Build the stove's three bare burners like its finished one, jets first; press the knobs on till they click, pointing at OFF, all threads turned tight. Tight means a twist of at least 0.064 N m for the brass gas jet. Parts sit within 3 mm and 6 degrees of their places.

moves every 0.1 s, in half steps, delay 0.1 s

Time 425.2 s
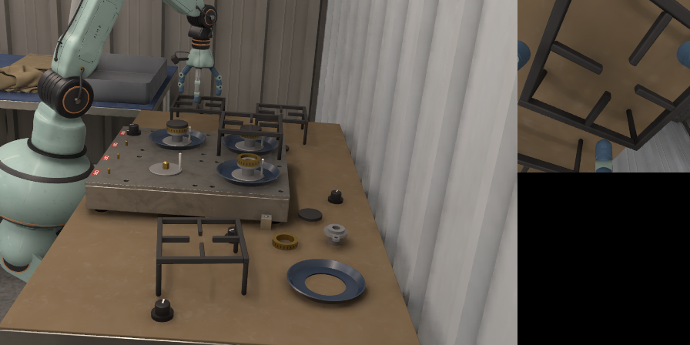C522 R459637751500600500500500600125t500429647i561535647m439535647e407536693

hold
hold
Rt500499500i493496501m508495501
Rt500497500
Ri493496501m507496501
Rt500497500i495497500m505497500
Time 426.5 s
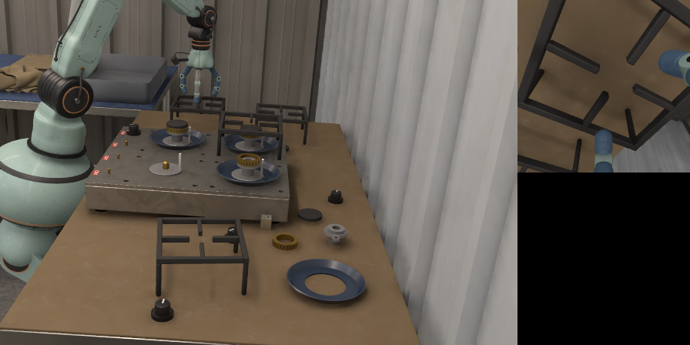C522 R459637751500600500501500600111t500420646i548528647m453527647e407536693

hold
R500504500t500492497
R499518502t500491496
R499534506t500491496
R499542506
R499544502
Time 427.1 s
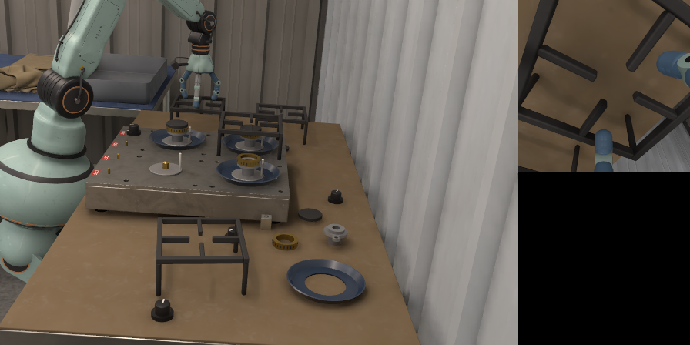C522 R459642752500600500501500600118t500408642i547527646m453527647e408537694

R500540500
R501536498t500501500
R500526496
R500516496
Rt500501501
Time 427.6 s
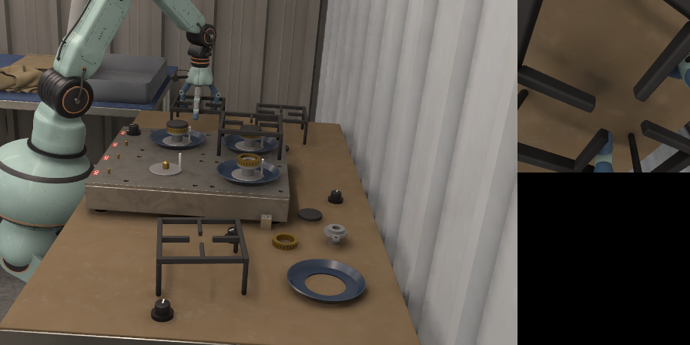C522 R459651752500600500501500600118t500408641i547527646m453527647e412540697

hold
hold
hold
Rt500510503
Rt500520507
Rt500526508
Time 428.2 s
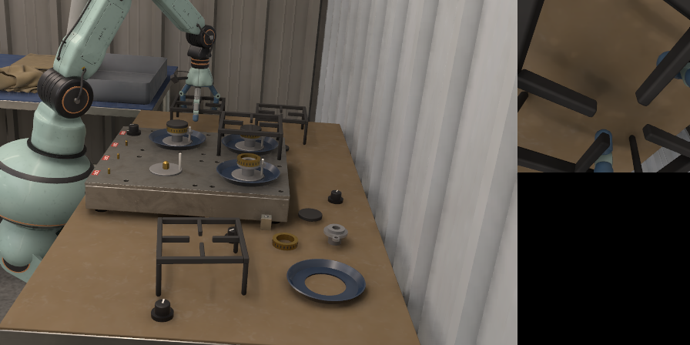C522 R459652751500600500501500600114t500414644i547527646m453527647e412540697

R500500500t500531507
Rt500532505
Rt500532502i500497500m500497500
Rt500533501i500491501m501491501
Rt500533500i499484501m501484501
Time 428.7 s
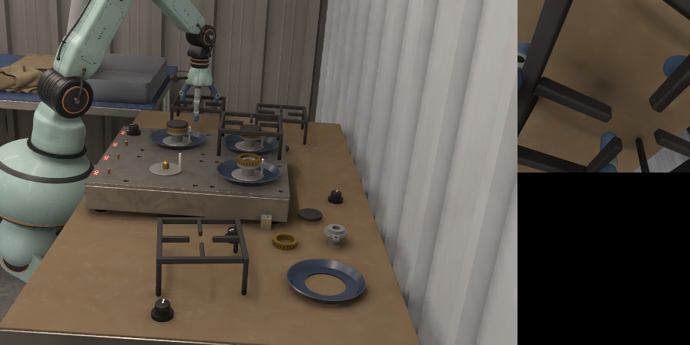C522 R459652751500600500501500600104t500436650i547534646m453534646e412540697

Rt500533499i497480501m503480501
Ri494478500m506478500
Ri491477499m509477499
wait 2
R499494502
R500484500
R500458496500502500500
R498432487500506500500
R496412470503514499500
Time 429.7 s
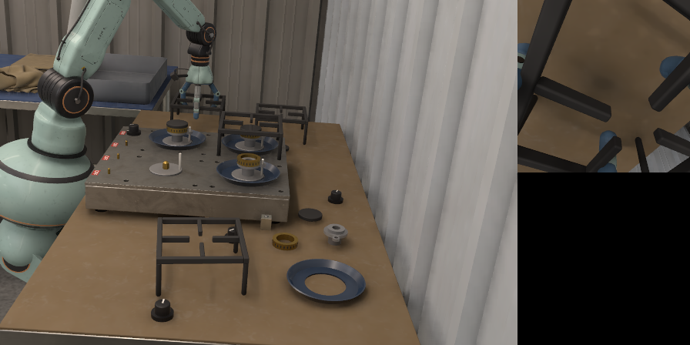C522 R459648751500600499501501600101t500435650i546532646m454532646e410539696

R494408449502524501500
R492410424502534501500
R489410409500542500500
R488410399500546500500
R486412394500548500500
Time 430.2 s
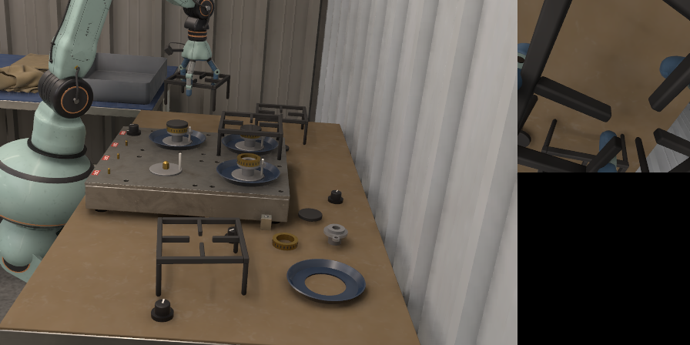C522 R457625735500600500527500596101t500435650i546532646m454532646e397531680

R488416395500548500500
R488424395500548500500
R488446395500548500500
R487468396497548501500
R488484395497548501500
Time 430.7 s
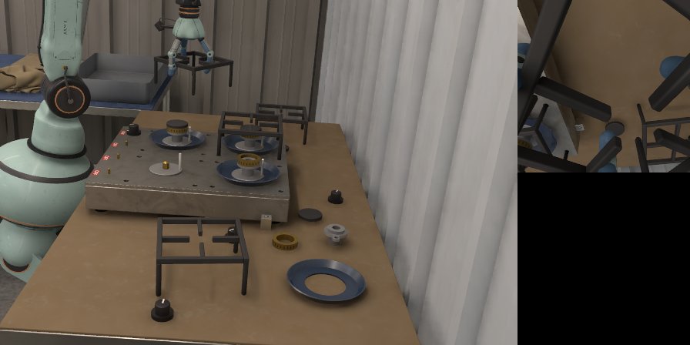C522 R453606706500600501567499575101t500435650i546532646m454532646e376528667

R488494395498548499500
R486498394498548499500
R486500394498548499500
R489510393498550499500
R490524396498548499500
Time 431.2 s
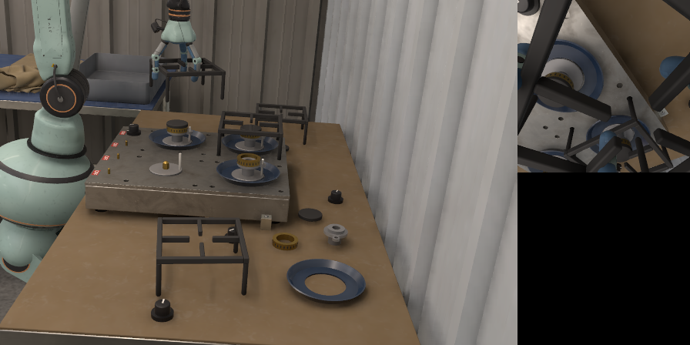C522 R449605677500600500593500538101t500435650i546532646m454532646e364528672

R490540407497542498500
R491554422497536498500
R495562444498526499500
R496564466498516499500
R497554485
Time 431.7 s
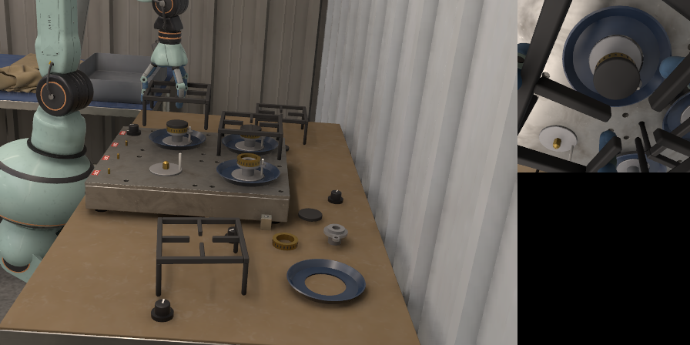C522 R447617655500600500600500502101t500435650i545532646m455532646e368528680

R498542495
R501524498
R500510500
hold
R500496500
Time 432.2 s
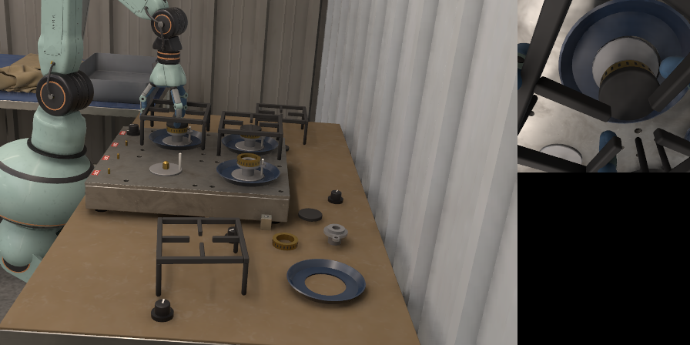C522 R446628653499600500600501500101t500435650i545532646m455532646e373528679

hold
hold
hold
R498498503499500497500
R500502504500500496500
R500506504
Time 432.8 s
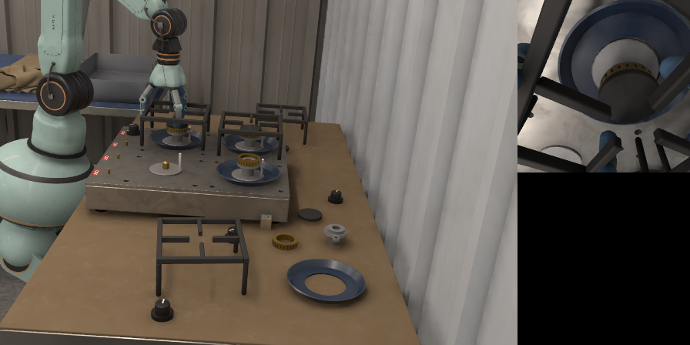C522 R446629653500600499600500500101t500435650i545532646m455532646e373528679

R501506503
R499504502
R500504500
R500506500
R500506500
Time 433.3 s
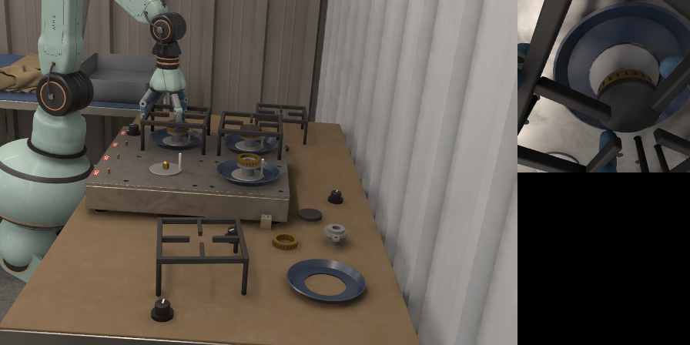C522 R447632653501600499600499500101t500435650i545532646m455532646e373528679

R500504500499500497500
R500504500
R499502502
hold
R497500501
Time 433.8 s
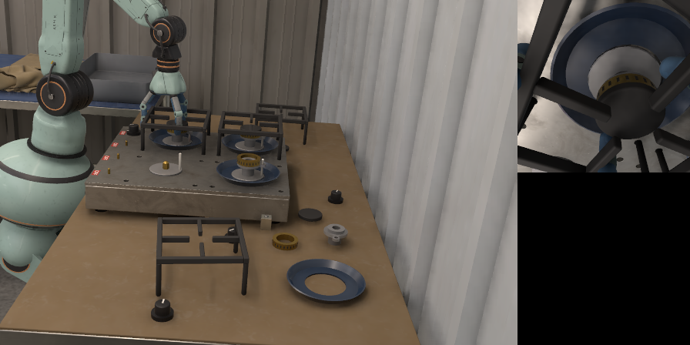C522 R447634653501600500600499500101t500435650i545532646m455532646e375528679

hold
Rt500521502i505503500m495503500
Rt500499502i513507500m487507500
Rt500504503i516507498m484508498
Rt500506503i518504497m483504497
Rt500504503i514501498m486501498
Rt500501502i506497501m494497501
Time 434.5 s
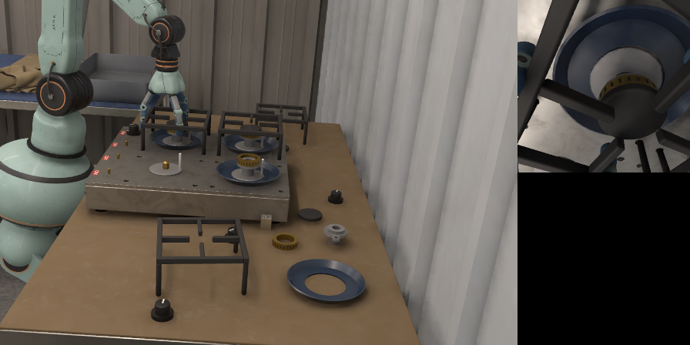C522 R446633654501600499600499500128t500435652i563542644m438542644e374528679

Rt500494499i496492503m503492503
hold
hold
Rt500481493i498495502m503495502
Rt500475488i499495501m502494501
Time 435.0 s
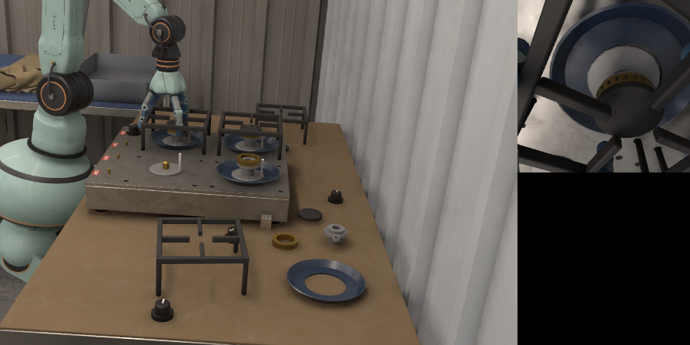C522 R447633653502600499600498500129t500427651i562537646m438537646e374528679

Rt500477487i499495501m501494501
Rt500500499i499495501m500494501
R497502501t500512506i500495501m500494501
R503498502t500514508i500494501m500494501
R511494501
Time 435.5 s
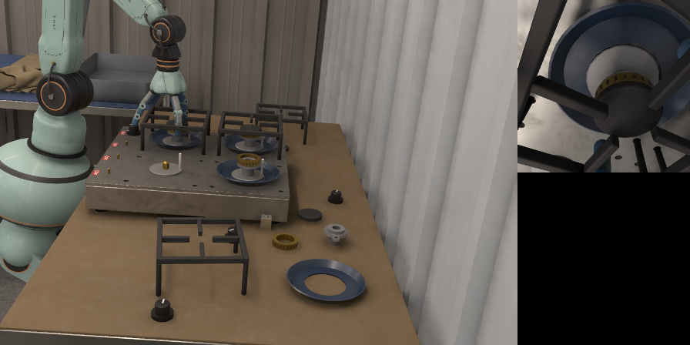C522 R447633654502600499600498500136t500413645i562534647m438533647e374528679

R511480501
R504468500t500502501i499498500m501497500
R502456501t500504501
R500454500t500501500
R500472500m502497501
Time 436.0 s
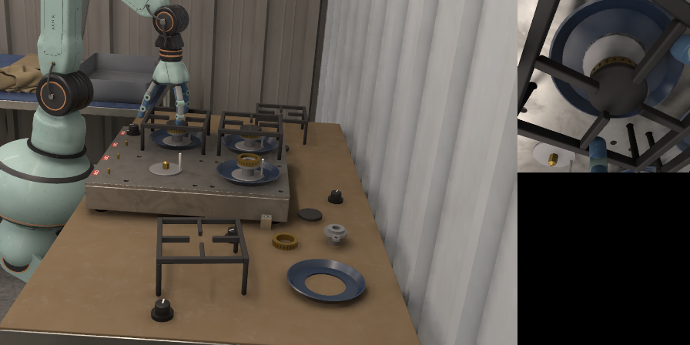C522 R449625654502600499600498500127t500420648i562529647m439528648e372528679

Rt500497499m502497501
Rt500496498
R500498500t500504499i495504499m504507498
R502486501t500513499i489501499m508505498
R507474504i489499499m509502498
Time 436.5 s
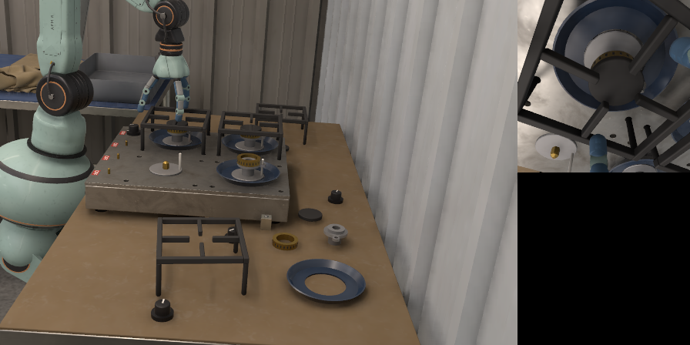C522 R449622654502600499600498500123t500421647i558530647m443529648e371528680

R523472515500504500500t500513500i490496500m510496500
R543476529500506500500t500511500i491495500m509495500
R570486546500508500500t500511500i495497500m505498500
R592496561502512501500t500509500i496498500m503498500
R605500570502514501500t500509500m502499500
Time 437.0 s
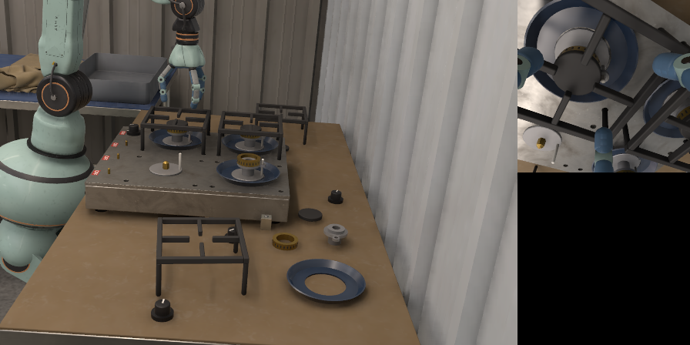C522 R461616662502600499600498494092t500441647i545526647m456526647e376528676

R608502572502514501500t500498500
R608502572503514499500t500506499i487492498m513492498
R607502571501512498500t500503500i499500500m501500500
R610504573501512498500t500505500m497502500
R608510572503514499500t500502500i506503501
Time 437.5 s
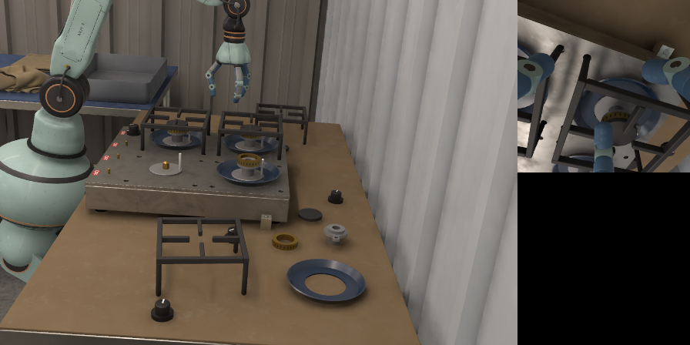C522 R491617681500600499598500482077t500449647i538522646m462522646e404533675

R610530573503514499500
R608552572501514498500
R602572567501514498500
R590584560501512498500
R568588543502508497500
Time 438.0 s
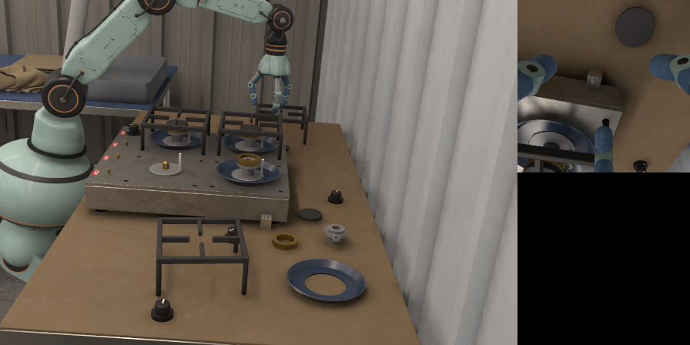C522 R520629700499600499595501469083t500450646i543524647m457525646e434551683

R543588526502504497500
R519580511
R506570501
R501546498
R501524498
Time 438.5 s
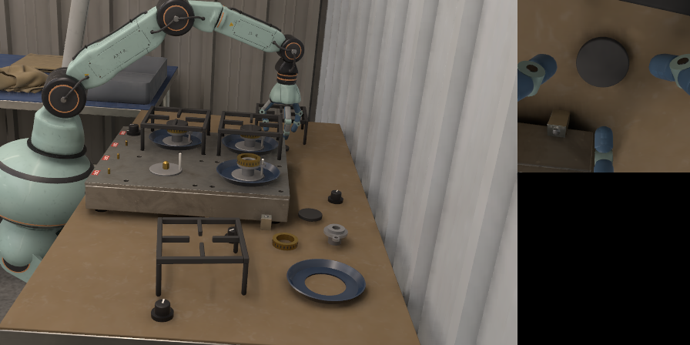C522 R528650706500600500594500466083t500450646i543524647m457525646e446565688

hold
hold
hold
R498520503t500505500i496498500m504497500
R497538505
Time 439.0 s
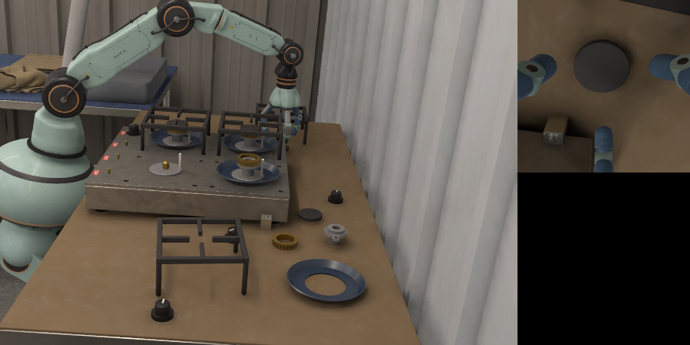C522 R528652705500600500594500466083t500450646i542524647m457525646e446565688

R498542503t500505500i496498500m504497500
R500536500t500505500i496498500m504498500
R501526498t500505500i495498500m504498500
R500518500t500505500i495497500m504498500
R500508500t500505500i495497500m504498500
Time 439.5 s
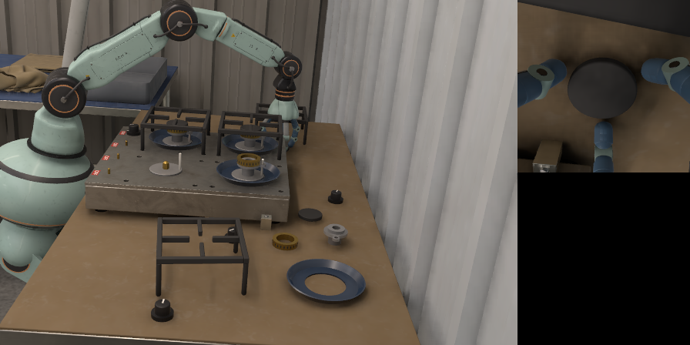C522 R528662706500600500594500466067t500459646i536521647m463521646e448568688

Rt500505500i495497500m504498500
Rt500505500m504498500
Rt500500501i495497500m504498500
Rt500499500i495497499m504498500
Ri495497499m504498500
Ri498499500m499500500
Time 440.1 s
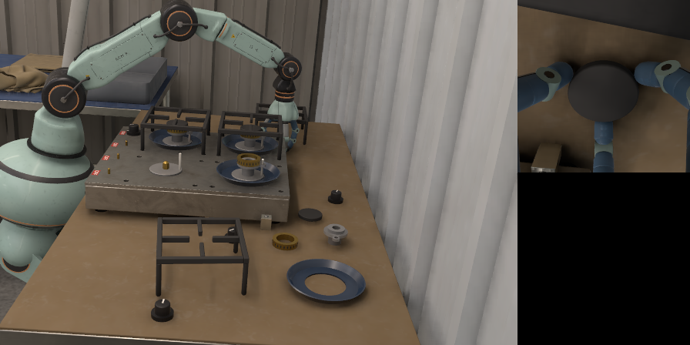C522 R528662706500600500594500466056t500463647i531518647m469518647e448568688

Rt500507498i493496498m506497498
Rt500512497i487493496m512493496
Rt500515496i482489493m518490494
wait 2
R500488500i483490494
R500472500
R500440500
R498414499
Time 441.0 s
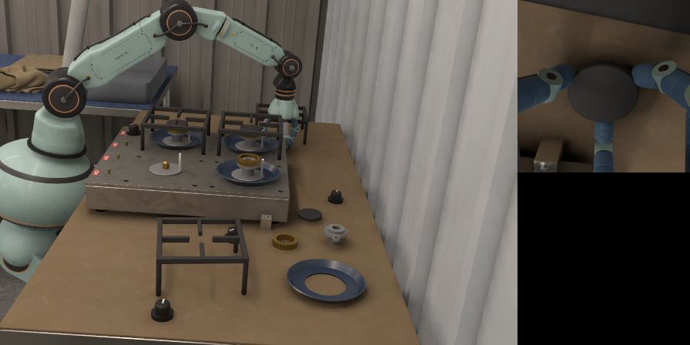C522 R528660706500600500594500466052t500466646i529517646m470517646e447567688

R497398489
R494396474
R488396443
R480398413
R475406390
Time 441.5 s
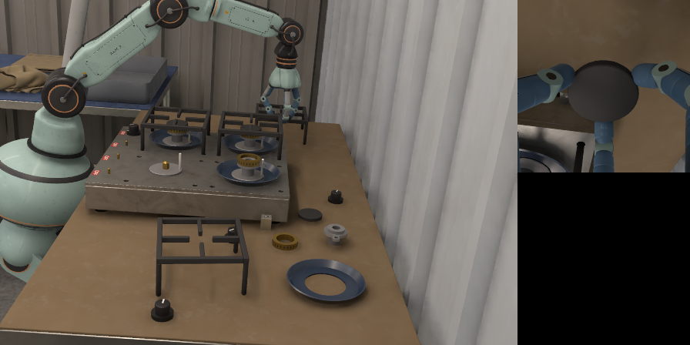C522 R527636702500600500594500466052t500466646i529517646m470517646e441558684

R472422379
R472452374i482491494m516490494
R471482371
R472496374
R472498374
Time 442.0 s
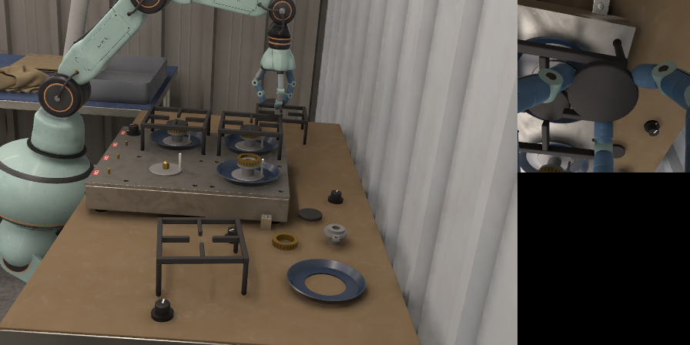C522 R518617667501600501594500466052t500466646i529517646m470517646e431549672

R472500374
R472500374
R474500375
R472502374
R472510374
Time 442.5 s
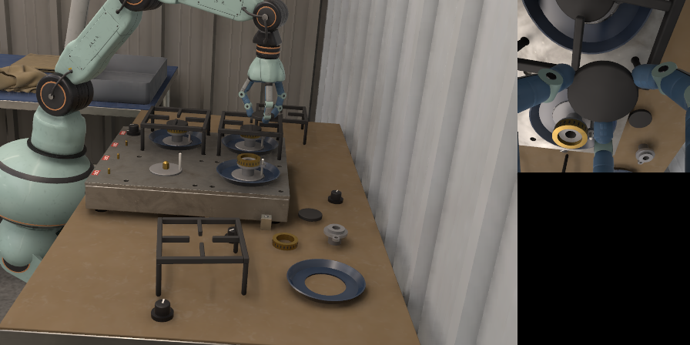C522 R510616632500600501594500466052t500466646i529517646m470517646e428547660

R474518382
R479536403
R484548427
R491540458
R497524485
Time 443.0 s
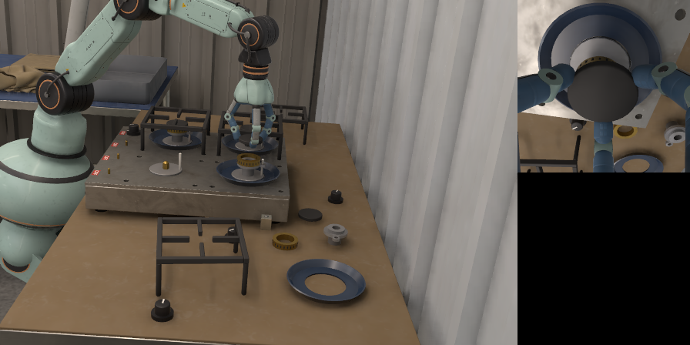C522 R503624603500600501594500466052t500466646i529517646m470517646e429552648

R498508499
Ri484491494m517492494
R500498500
hold
R500500500
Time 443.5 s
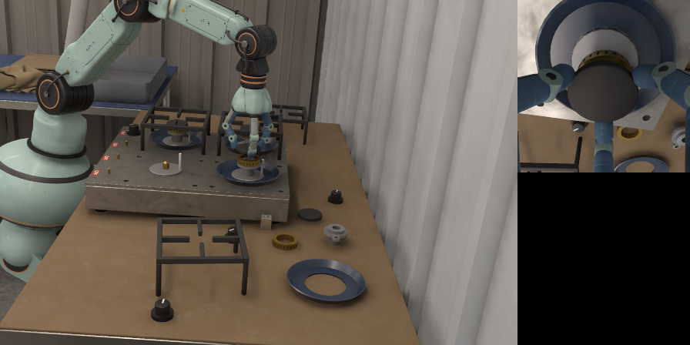C522 R503627601500600500594500466052t500466646i529517646m470517646e430553647

R503504499498502499500
R504508497497502501500
R503508499
R502508501
R500510500
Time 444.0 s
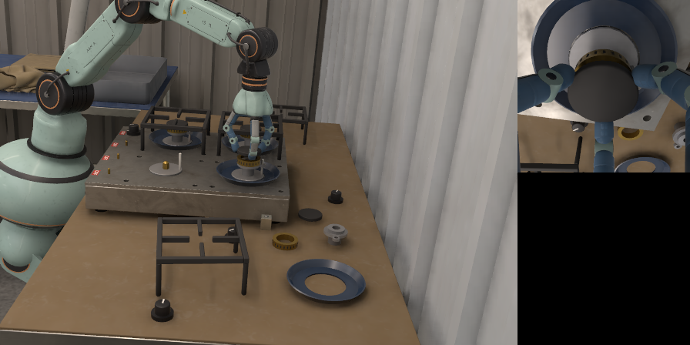C522 R503629601500600499594500465052t500466646i529517646m470517646e430553647

R500510500
R500510500
R500508500
R500506500
hold
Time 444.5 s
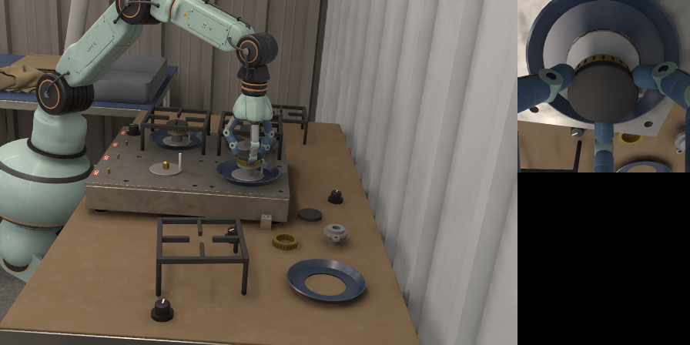C522 R503632601500600499594500465052t500466646i529517646m470517646e431554647

hold
R500500500
hold
hold
hold
R500498500
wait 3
R500500500t500511497i486493496m513492496
Rt500504499i495497499m505497499
Rt500499500i501500500m499500500
Rt500497500i502501500m498502500
Rt500495500i504502500m496502500
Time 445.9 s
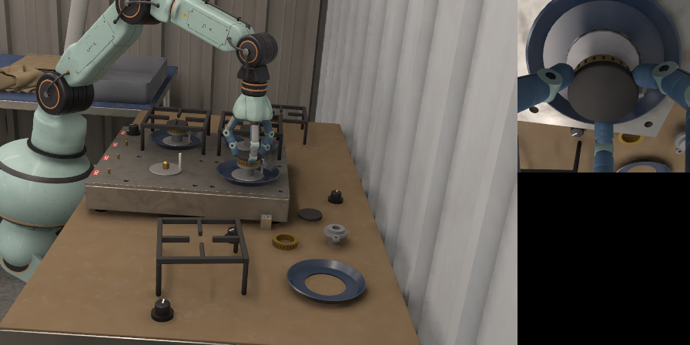C522 R503632601500600499594500465054t500465646i530518647m469518647e431554647

Rt500491500i508505500m493504500
Rt500494500i507504500
Ri504502500m496502500
hold
hold
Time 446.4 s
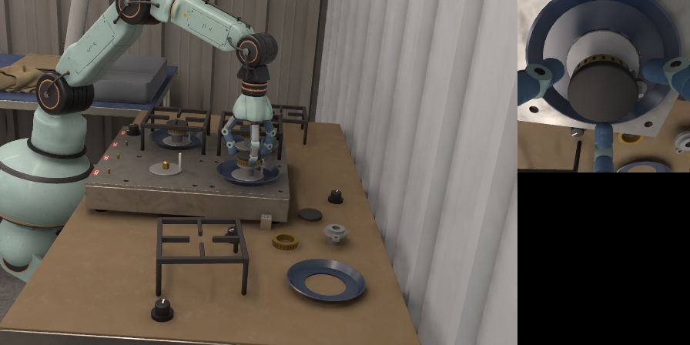C522 R503632601500600499594500465071t500456646i538522647m462522647e431554647

R500488500t500489500i509505500m491505500
R501472503t500477500i520511500m480511500
R501446514500498500500t500477500i521512500m479512500
R505430532t500485500
R509446565500496500500i507504499
